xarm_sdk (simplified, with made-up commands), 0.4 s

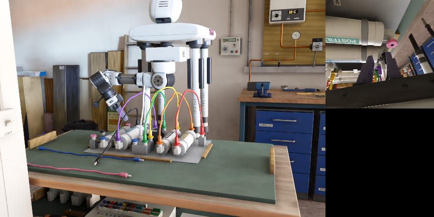R 502 -109 120, -19 50 -85, -92 -39 -2, 26. Base. Camera 1785 527 429, -93 -32 -18, -32 95 -2
arm.set_servo_cartesian([502.4, -109.3, 120.3, -178.8, 32.2, -66.7])
arm.set_gripper_position(204)
base.move(0.0, 0.0, 0.0)

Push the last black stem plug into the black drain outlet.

arm.set_servo_cartesian([554.8, -140.3, 124.6, -177.7, 19.9, -53.6])
